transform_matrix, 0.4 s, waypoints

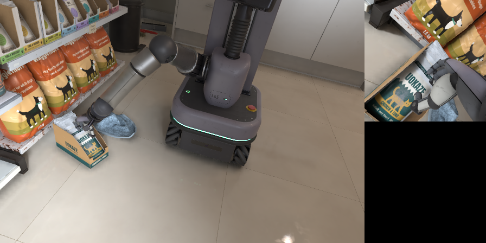R 383 -489 112, 1 0 -100, -27 -96 0, 30, tips 12 10 91, 13 69 91, 5 37 63, -8 34 55. Camera 1085 -10 829, -80 -11 -59, -24 96 16
matrix: 0.962 -0.273 0.009 0.383 -0.273 -0.962 -0.004 -0.489 0.010 0.001 -1.000 0.112; gripper: 0.030; thumb: 0.012 0.010 0.091; index: 0.013 0.069 0.091; middle: 0.005 0.037 0.063; ring: -0.008 0.034 0.055

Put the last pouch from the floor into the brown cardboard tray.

matrix: 0.962 -0.273 0.009 0.389 -0.273 -0.962 -0.003 -0.465 0.009 0.001 -1.000 0.171; index: 0.012 0.069 0.091
